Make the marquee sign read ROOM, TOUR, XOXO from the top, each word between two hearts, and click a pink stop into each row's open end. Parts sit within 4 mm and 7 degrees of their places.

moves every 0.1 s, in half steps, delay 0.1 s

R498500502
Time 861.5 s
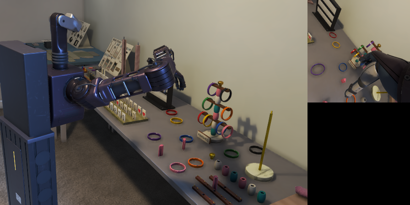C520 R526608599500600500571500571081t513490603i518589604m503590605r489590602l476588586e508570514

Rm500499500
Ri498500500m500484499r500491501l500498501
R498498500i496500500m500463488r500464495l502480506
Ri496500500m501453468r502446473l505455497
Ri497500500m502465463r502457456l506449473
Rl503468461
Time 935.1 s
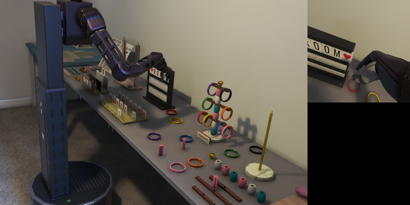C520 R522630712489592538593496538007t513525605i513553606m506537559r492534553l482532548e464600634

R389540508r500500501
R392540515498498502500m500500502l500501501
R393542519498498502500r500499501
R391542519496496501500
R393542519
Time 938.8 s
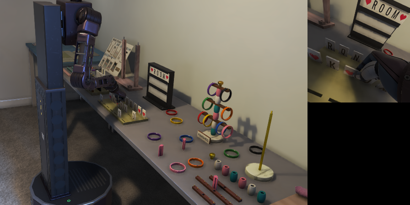C520 R455672720486594531591500542000t513531606i514544606m506537562r492534555l482533550e414614636

R500490502l501500498
R500472502i501495498r500500497
R500448502m500500497l501500498
R502430502
R514424499m500500497r500500498l500500498e521494484
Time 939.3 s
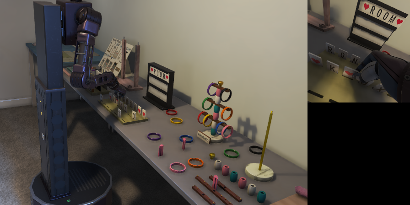C520 R455665720486594531591500542000t513530605i514541605m506537558r492533552l483533547e414614635

R538430495e544494484
R569446488502502500500e564494485
R597466483i500497499m500500499r499501498l500501499e578492486
R609478479502502500500e588488486
R616482478
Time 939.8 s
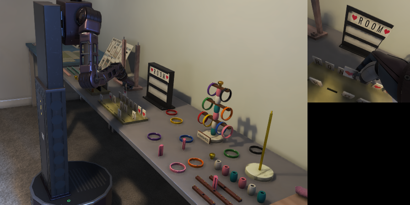C520 R470651717486594532591500541000t513530604i514542605m506537556r492534550l482534545e425612631

R618484479502502498500
R616484478502504498500
R616484478
R613484480
R617484485502502500500
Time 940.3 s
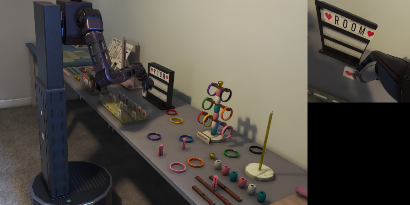C520 R500647711487593534592499540000t513530604i514542605m506537555r491534549l482534545e447607629

R617484493
R615488505502502498500
R608490522500502498500
R590494533
R567496537
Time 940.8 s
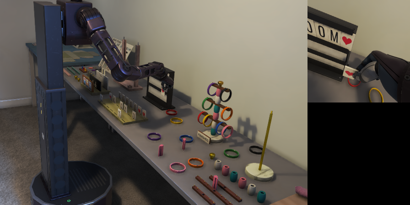C520 R529644712487593535592499538000t513530604i514542605m506537555r491534549l482534545e465601637

R542498528
R519498516
R507498507
R501498504
hold
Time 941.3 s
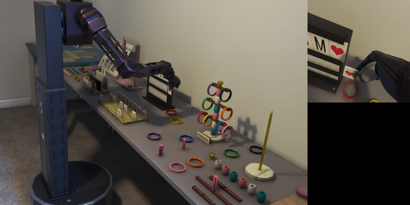C520 R537644717487593535592498538000t513530604i514542605m506537555r491534549l482534545e472599647

hold
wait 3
R496498499
hold
R496498499
Rt502509498r500501499l500500499
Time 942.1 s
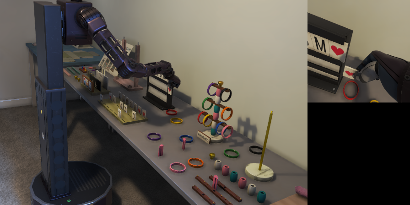C520 R537644717487593535592498538000t513530604i514543605m506537555r491534549l482534545e471599647

hold
hold
R499498508498502502500
R497498516495502503500
R492498523495500503500
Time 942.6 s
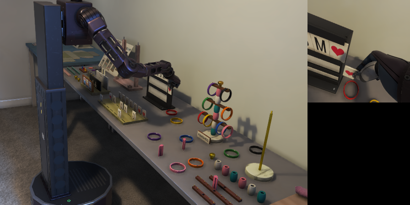C520 R537644717487593534593499538000t513531605i514543605m506537555r491535549l482534544e472599647

R485498526
R483498525
R483498525
R483500525
R485502524
